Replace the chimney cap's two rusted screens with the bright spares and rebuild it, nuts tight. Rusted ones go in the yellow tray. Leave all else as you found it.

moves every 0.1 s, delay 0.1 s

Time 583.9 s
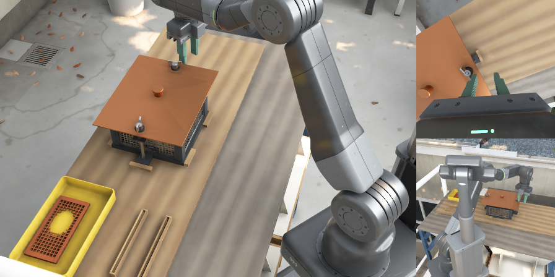C547 R487722534500600500561500579038e537635460

R479500489500487500500
R473500498500487500500
R473500509500488500500
R477500517500488500500
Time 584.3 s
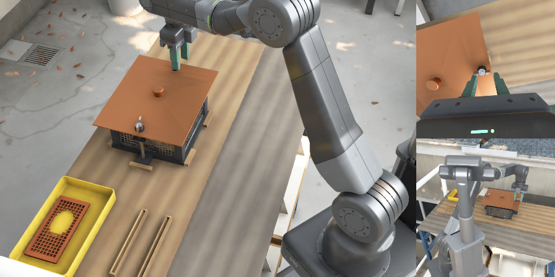C547 R480722530500600500544500590038e533636459

R489500521500488500500
R502500521500488501500
R514499516500487501500
R522499509500487500500
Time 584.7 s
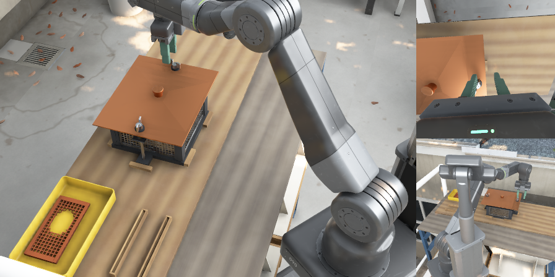C547 R474722538500600500527500596038e528643465

R524499498501488500500
R522499489501488500500
R513499482500487500500
R501500478500487500500
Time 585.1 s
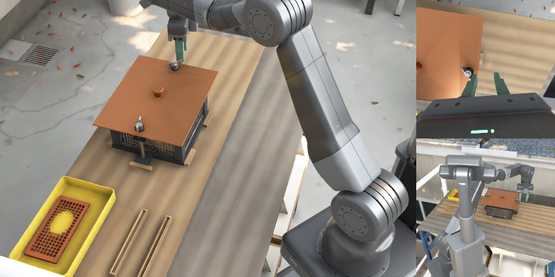C547 R483722538500600500509500600038e534639464

R488500479500488500500
R479499483500489499494
R479500492500492499500
R486501497
